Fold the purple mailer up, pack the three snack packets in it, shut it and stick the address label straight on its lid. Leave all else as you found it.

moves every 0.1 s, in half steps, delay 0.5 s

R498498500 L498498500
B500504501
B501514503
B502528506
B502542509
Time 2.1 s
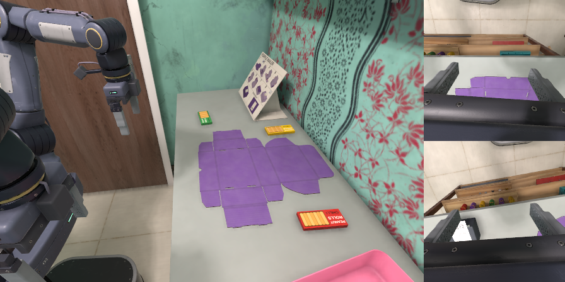C536 R439586300500600500498500600110e367521270 L439585393500600500498500600110e366520422

B502552511
B502558512
B503560513
B503560513
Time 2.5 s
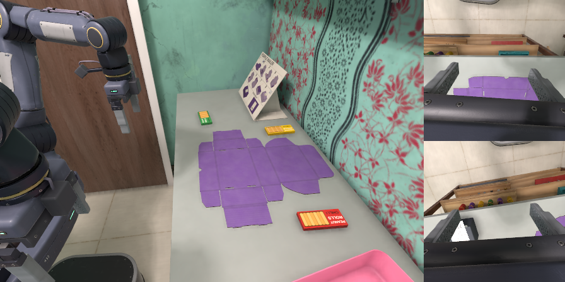C536 R439586306500600501497499600110e368521276 L439584399500600500497500600110e366520428

B503555512
B502548511
B501536508
B501522505
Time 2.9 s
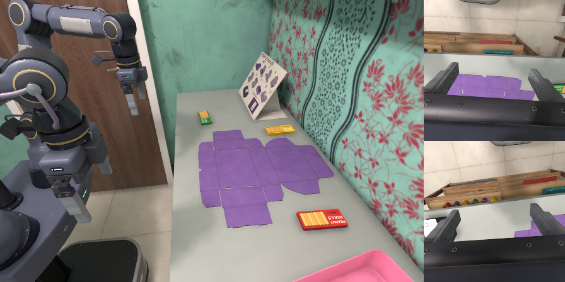C536 R441586331500600500494500600110e370521294 L437585424500600500494500600110e364520446

hold
hold
hold
hold
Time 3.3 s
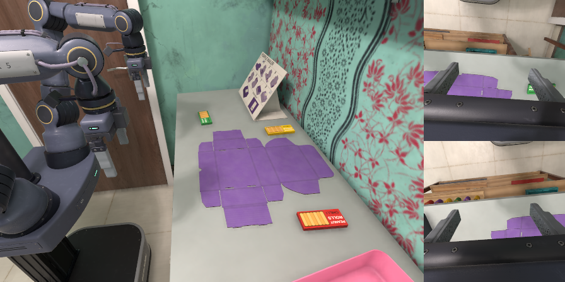C536 R442586357500600500491500600110e372521319 L435585450500600500491500600110e361520470

hold
hold
hold
hold
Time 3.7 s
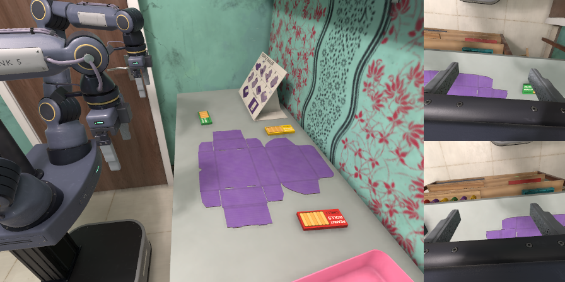C536 R442586360500600500490500600110e373521325 L435584453500600500490500600110e360520476

R498504500 L498504500
R498516500e500518500 L498516500e500518500
R498532500e500536500 L498532500e500536500
R498542500e500544500 L498542500e500544500
R498550500e502542500 L498550500e502542500
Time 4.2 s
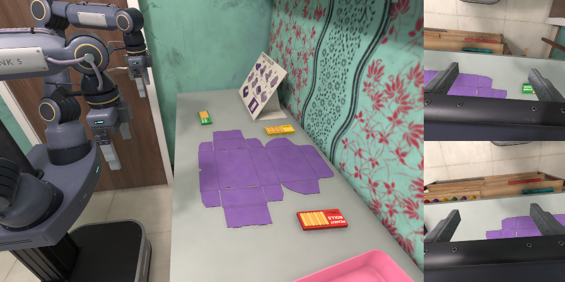C536 R442586361500600500490500599110e373521325 L435585453500600500490500600110e360520476

R498548500e502540500 L498548500e502540500
R498544500e502542500 L498544500e502542500
R498538500e500542500 L498540500e500542500
R498540500e500542500 L498540500e500542500
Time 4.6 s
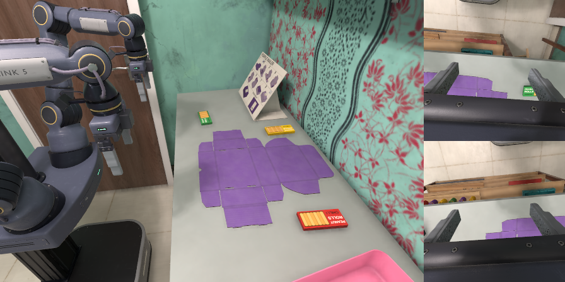C536 R442591361500600500490500600110e373524325 L435590453500600500490500600110e360524476

R498540500e500542500 L498540500e500542500
R498540500e500542500 L498538500e500542500
R498540500e500542500 L498540500e500542500
R498530500e500540500 L498530500e500540500
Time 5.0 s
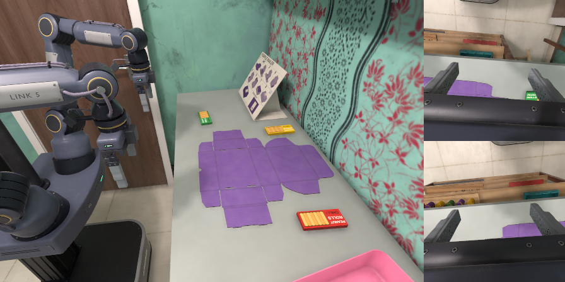C536 R442603361500600500490500599110e373536325 L435601453500600500490500600110e360535476

R498518500e498532500 L498518500e500532500
hold
hold
hold
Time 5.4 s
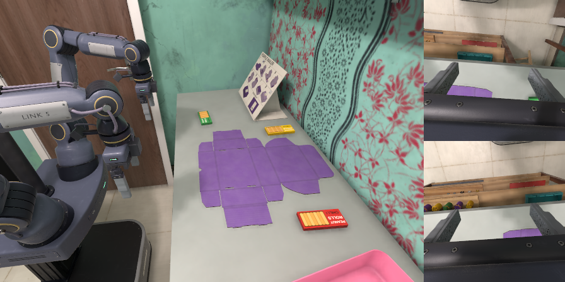C536 R442611361500600500490500600110e373542325 L435609454500600500490500600110e360542476

hold
hold
R548508504500500490485 L548510508502500488485
R600518508502500478469 L598520516502500476470
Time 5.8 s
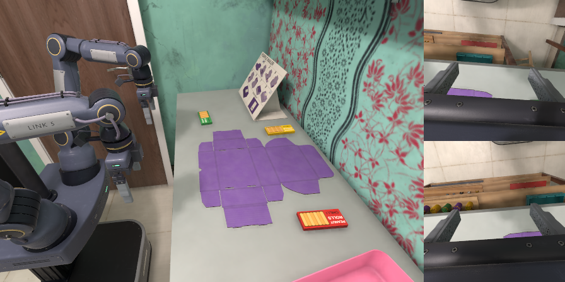C536 R442614361500600500490500599110e373549325 L435612454500600500490500600110e360548476

R624524510502502474500 L624526520502502472500
R622522510502502474460 L622524520502502472460
R620522510502502472460 L620522520504500472460
R622522510504500472460 L622522522504500470460
R618520510504500472466 L620522520502502470460
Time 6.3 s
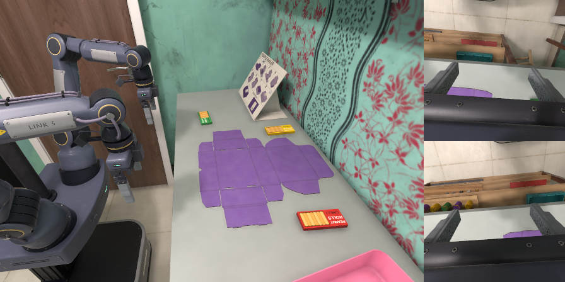C536 R445615361503600500490500599110e375549325 L438613454503600500490500600110e362548476

R620520510502502472464 L622524520502502470460
R620520510502502472500 L620522520502500470460
R620522510502500472460 L620522520504500470460
R620522508502500472460 L620522520504502470472
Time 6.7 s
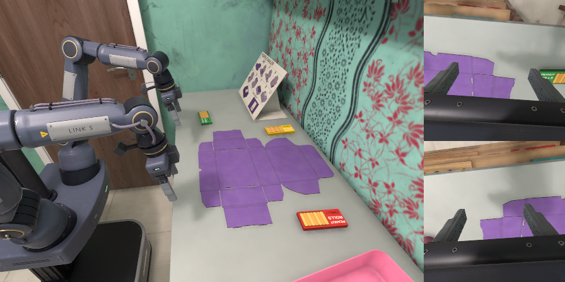C536 R475621363524597502491500600075e393554330 L468620459525597502491500600097e379553473

R622522510502502472462 L622524520502502470474
R614526510502502474500 L616528522502500472500
R604532508504500478484 L606532518502500474495
R592538504502500482500 L592538516502500478500
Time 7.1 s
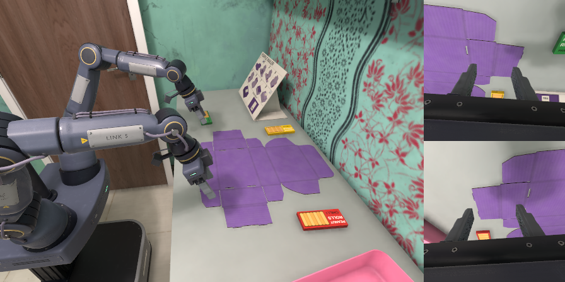C536 R498625365540592503492500600059e403559334 L491624462542591503491501600047e390558472

R580546504502502486500 L580546514502500484500
R564556504500500490500 L564558512502500490500
R546558500500500494500 L546560508
R524538498 L524540504
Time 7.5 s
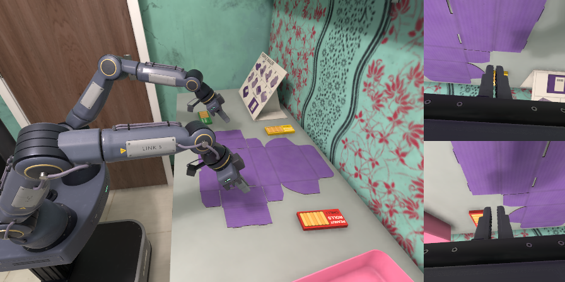C536 R524630367556583504492501600002e417569340 L517630466559581504492500600003e405569470

R508514498
L498496500
hold
hold
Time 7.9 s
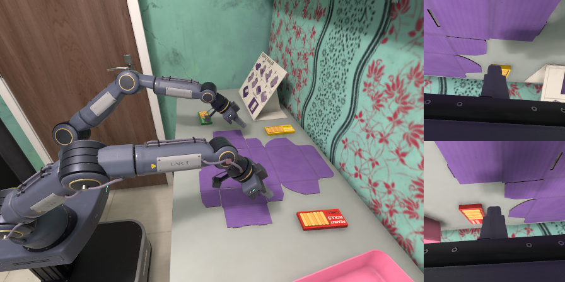C536 R541640368563577505493500600000e429583345 L534640469567574505492500600000e417583469

hold
hold
R496496500 L496496498
R496496502
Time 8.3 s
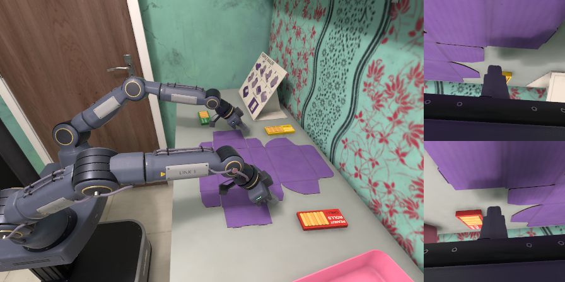C536 R545645368564577504493500600000e432588346 L537645470568573505492500600000e420588468

R496496502 L496496500
hold
hold
hold
R496510500 L496510500
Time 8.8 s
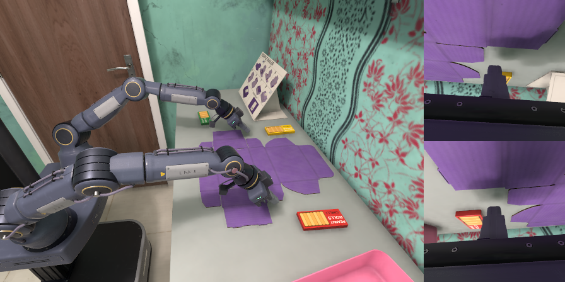C536 R545645368564577504493500600000e432588346 L537645470568573505492500600000e420589468

R496524500 L494522500500500502500
R496530500 L494528502
R494526500 L492526502500500502500
R486516504500498500500 L486516498
R476506506500498504500e496494490 L478504492498500502500
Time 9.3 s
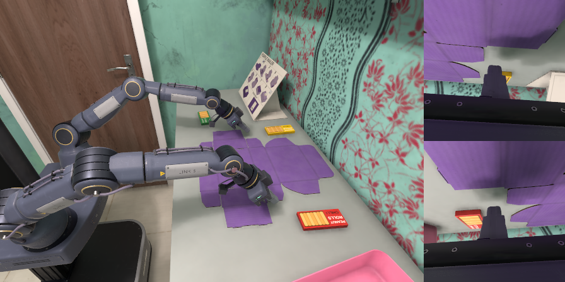C536 R545645368564576505493500600000e432588346 L537646470568573505492500600000e420588469

R456500502500500516500 L456500490498500514500
R442500494498500526500 L438500492498500530500
R436502494498500532500 L432502492498500536500
R436502494496498534500 L434502492496500536500
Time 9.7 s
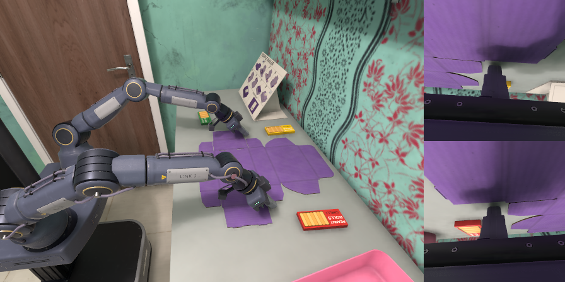C536 R544652368564577504493500600000e432589346 L536652470567574505492500600000e420589469

R434502492496498534500 L432502492496498536500
R432502492498500534500 L430502492496498538500
R434500494498500536500 L430502492496500536500
R436500494496498534500 L432502494498500534500
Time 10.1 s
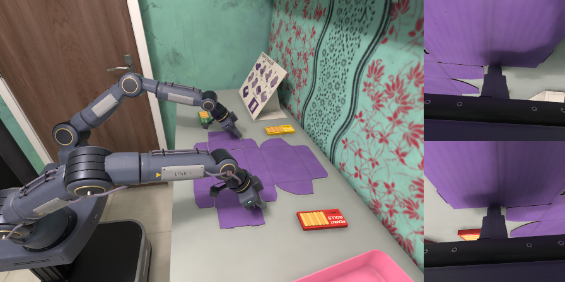C536 R533652368551586504492500600000e429584343 L525652468553585504492500600000e417584469

R436500494496498526500 L432502494498498528500
R434500492498500518500 L432500492498498518500
R436500492 L432498492498500510500
R438498490 L432498492500500504500
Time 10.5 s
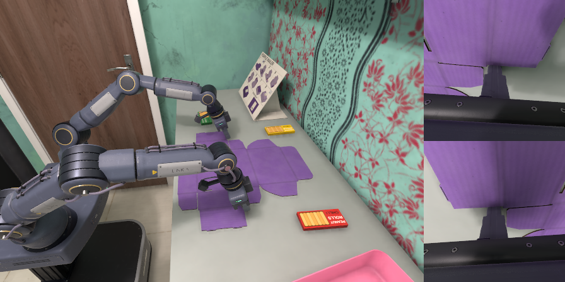C536 R521653367531595503491500600000e428583342 L512652467532595502491500600000e416582469

R434498490500498502500 L430498492e456458518
R436498490 L432498492
R452498494 L450498494
R468498496 L468500496
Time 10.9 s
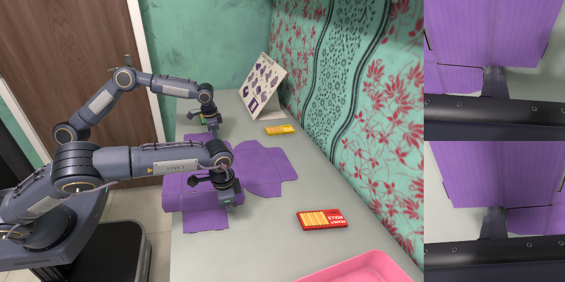C536 R507653366514599501491500600000e426580341 L498653466515599501491500600000e413579470

R484500500500500500500 L484500498
R492496504500496500512 L492498500500500500510
R488478518498476502500 L500490502500498500508
R478460534496454502532 L504482504500498500511
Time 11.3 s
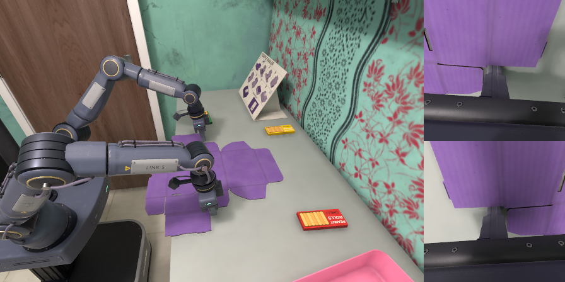C536 R494653364514599502490500599000e418571336 L484653464514599501491500600000e403569473

R464466556496432504500 L506478504498500500500
R452484566494422506500e502500500 L506482504498500500500
R464496546496446504500e504504500 L504490504
hold
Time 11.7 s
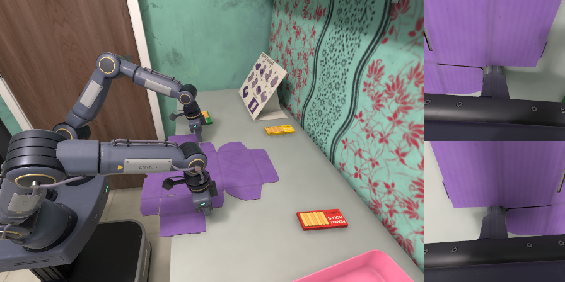C536 R491653364513599502487500599000e415568335 L481653464514599502490500600000e400566474

R498500500500496500500
hold
hold
hold
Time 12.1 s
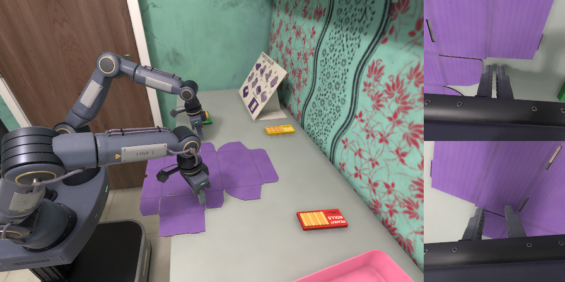C536 R483647376509600503442502581032e414567335 L483649465514599501490501599011e400566474

hold
hold
R498500500
hold
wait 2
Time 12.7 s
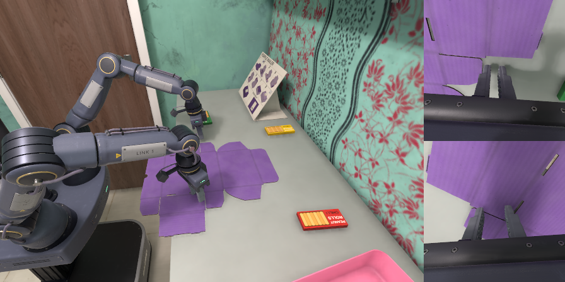C536 R483647376509600503439503579032e414567335 L483649465514599501490501599011e400567474

R474498532498462502521 L500498498494494498500
R450496566496424504540 L502496496488490496505
R440496580494406506540 L502496498486488496500
R440498578492406506540 L504496496488490498500
R444504570492416506540 L504496494488490498500
R454508560494430504540 L504498496488488496505
R468522540498452504534 L504496496488488496500
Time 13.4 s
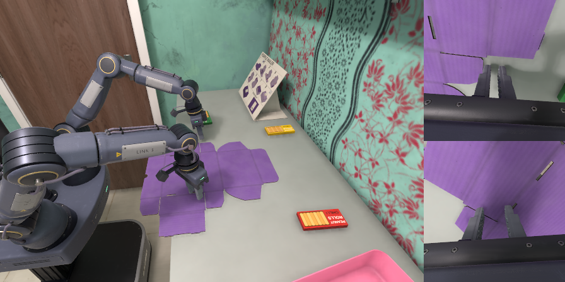C536 R480647381507600504425502566032e414567335 L483649465515599498487504599011e400567474

R482532520500476502500 L502496496488490496500
R492524508500490500500 L502496496486490496500
L504496496486488498505
L504496494488488498500
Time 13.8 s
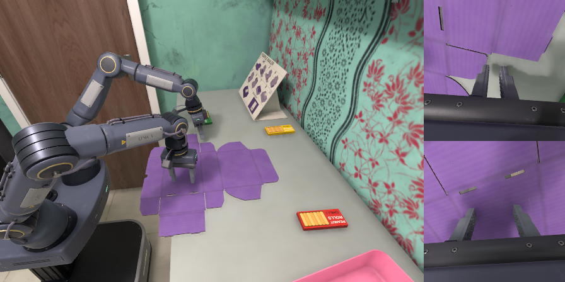C536 R468648397501600501400501507065e416568340 L484649464517598490479513597021e400567477

L504498496488490496500
L502496496488490496500
L502496496488490496505
L504496496488488496500
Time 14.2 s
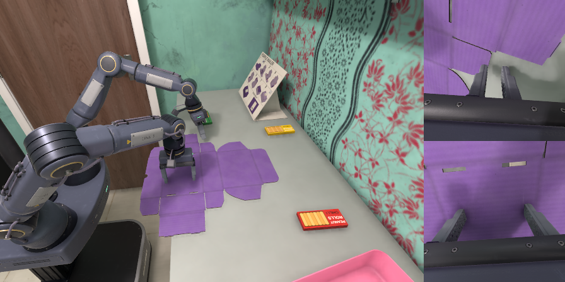C536 R465653401500600500401500490091e418570343 L485648463521596482472523593026e398567479

L504496496488488498500
L504496494488490498500
L504498494486490496505
L502498496486488496500
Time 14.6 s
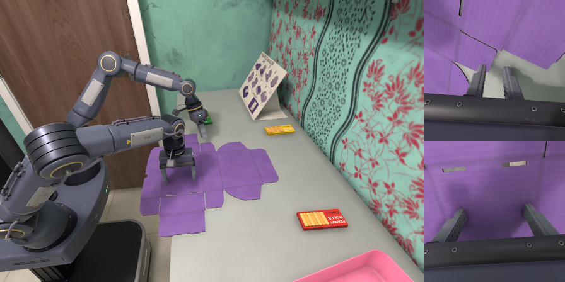C536 R465653401500600500401500490091e418570343 L486648462525594475464533587031e397567482

L502496496488488496500
L504496496488490496500
L504496496488490496505
L504496496488488498500
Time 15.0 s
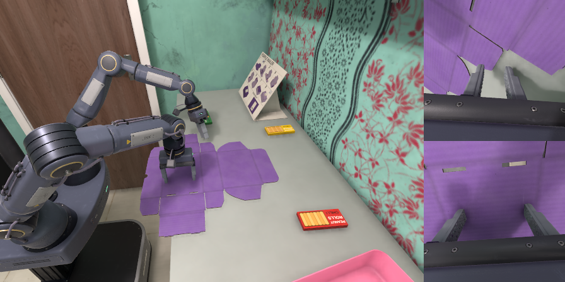C536 R465653401500600500401500490091e418570343 L488647461529591469458541581036e397568483

L504496496488488498500
L504496494488490496500
L502496494488490496505
L502496496488490496500
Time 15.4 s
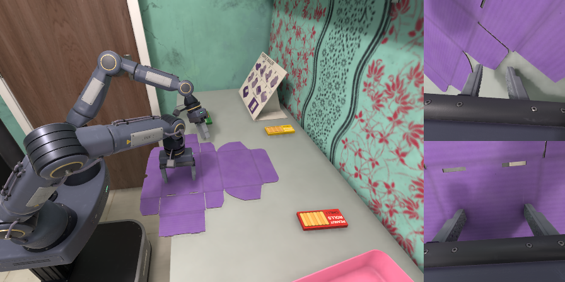C536 R465653401500600500401500490091e418570343 L489647461534587463453549573041e395568485

L504498496488490496500
L502498498492492498500
hold
L498498498
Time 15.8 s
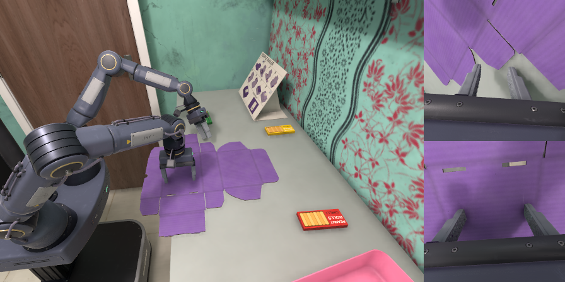C536 R465653401500600500401500490091e418570343 L490647460539582459448556564046e395568487

hold
hold
hold
L498498498
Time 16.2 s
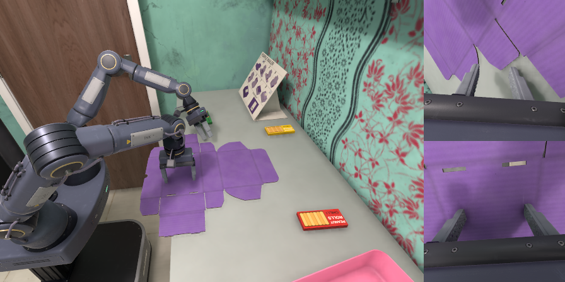C536 R465653401500600500401500490091e418570343 L491646460543579456445562557046e393569489

hold
hold
L500498498
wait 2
R498498498502500490500 L498500498
R498496498502500482500
R496494498502500478500 L500500498
R496496500502500476500
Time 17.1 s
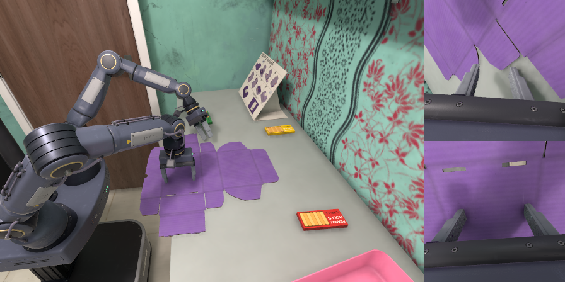C536 R465653401500600500401500490091e418570343 L491647459543579456445562557046e393569489

R498494500502498476500 L502502498
R498494498504498478500
R498496498502500486500 L504500490
L508498480
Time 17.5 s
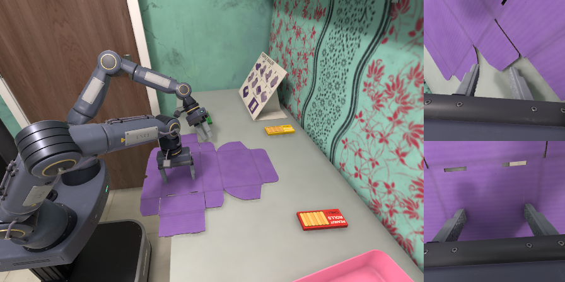C536 R465652401508600501401508490091e416568342 L491647459543579456445562557046e394569489

L512498476
L510498476
R500504498500500508500 L506498484
R500508498498500518500 L502500492502500502500
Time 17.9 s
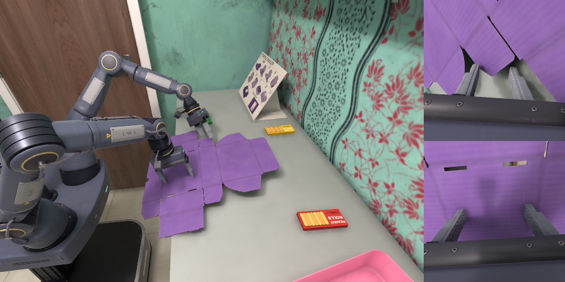C536 R464651401524597503404525490091e410563340 L491647459543579456445562557046e394569489

R502510500498500522500 L502500496
R500510500498500522500 L502498496502500502500
R500512500498500522500 L500498496502500502500
R500512500498500520500 L500496496504502504500
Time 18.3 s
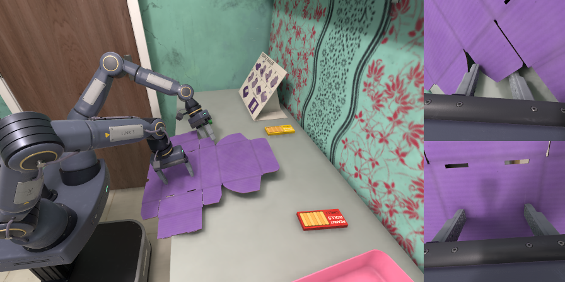C536 R464651401524597503404524490091e409562340 L494647454543579456445561557046e396570487

R500512500498500512500 L498482488510514510500
L496466476518526514500
R500508500500500500500 L494464466524532518500
L496468460526532518496
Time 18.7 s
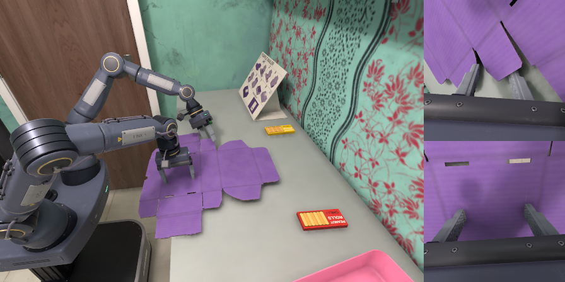C536 R465652401508600501401508489091e415567342 L494648453541580457444560558046e398570486

L496476456526534516500
L494482452526536512500
L494490450522538510500
R498508500 L496498448518538508500
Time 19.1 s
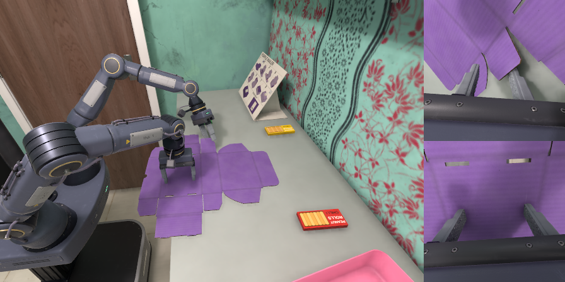C536 R465653401500600500401500489091e418570343 L494643450530587460449549570046e401570481

Re510510496 L498510448512532504500
L500518450508526502500
L502528456504520500500
L504536462500514500500
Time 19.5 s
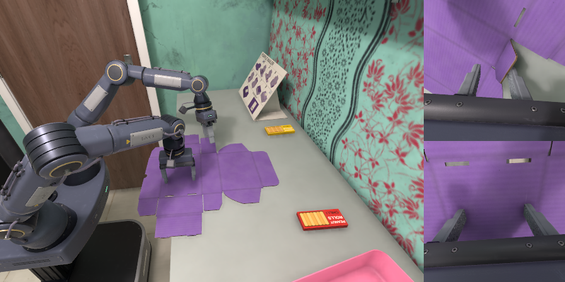C536 R465653401500600500401500490091e418570343 L493638439509596474468528591042e410574467

L504544470500508500500
L502546480
L500528490
L498504500
